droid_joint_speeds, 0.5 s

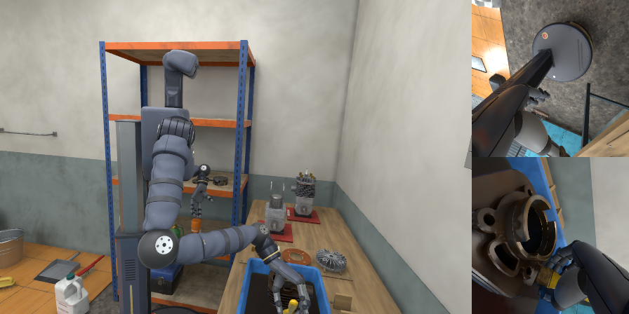R joints -10 42 -15 109 -13 -81 39, 394 -461 67, -21 -54 -82, 93 -37 0, 31, tips 16 25 124, 21 71 125, 4 70 125, -13 65 121, -28 88 110. L joints -39 14 9 136 54 -102 136, 199 150 119, 26 -88 -40, 57 -20 80, 96, tips 15 12 123, 21 -106 124, 4 -106 125, -13 -107 122, -28 -104 102. Torso joints 827. Base. Camera 116 -969 602, 20 96 -18, 98 -19 5

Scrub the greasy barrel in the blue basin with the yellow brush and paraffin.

[-0.01, 0.13, 0.18, 0.40, 0.20, -0.34, -0.17, 0.83, 0.000, 0.000, 0.000, 0.000, 0.000, 0.000, 0.000, 0.000, 0.000, 0.000, 0.000, 0.000, 0.000, 0.000, 0.000, 0.00, 0.00, 0.00, 0.00, 0.00, 0.00, 0.00, 0.00, 0.000, 0.000, 0.000, 0.000, 0.000, 0.000, 0.000, 0.000, 0.000, 0.000, 0.000, 0.000, 0.000, 0.000, 0.000, 0.000, 0.000, 0.000, 0.000]
